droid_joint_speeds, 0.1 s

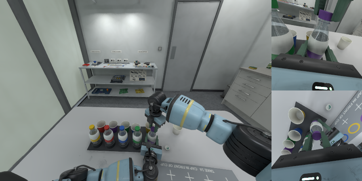R joints 102 4 -85 66 -100 90 99, 549 13 182, 1 -1 -100, -60 -80 0, 29. L joints 52 11 -74 88 -47 -72 -91, 554 14 90, 98 4 -17, 4 -100 -1, 53. Torso joints 455. Base. Camera 172 23 647, 84 22 -49, 25 -97 0

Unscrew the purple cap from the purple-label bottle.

[0.04, -0.02, -0.06, -0.06, 0.09, -0.03, -2.10, 1.00, 0.00, 0.00, 0.00, 0.00, 0.00, 0.00, 0.00, 0.57, 0.000, 0.000, 0.000, 0.00]
